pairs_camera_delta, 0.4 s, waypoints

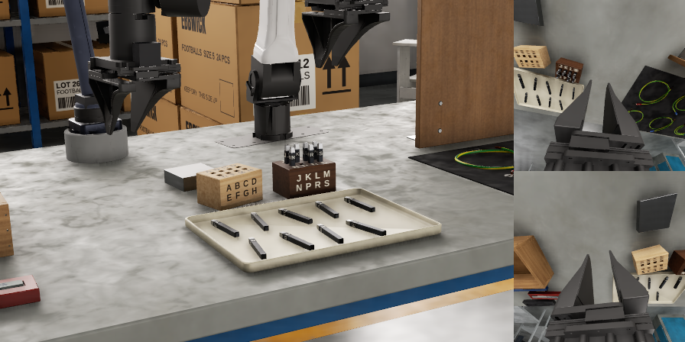R -177 -61 1116, 0 97 23, 84 -12 52, 32. L 99 -158 1205, 3 97 26, 86 -16 49, 25. Camera 330, -3 -97 -26

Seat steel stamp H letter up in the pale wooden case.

R: position x=+17 y=-7 z=-6 rotation rx=-11.9 ry=-21.6 rz=-5.0 grip=-7 | L: position x=-1 y=+1 z=-2
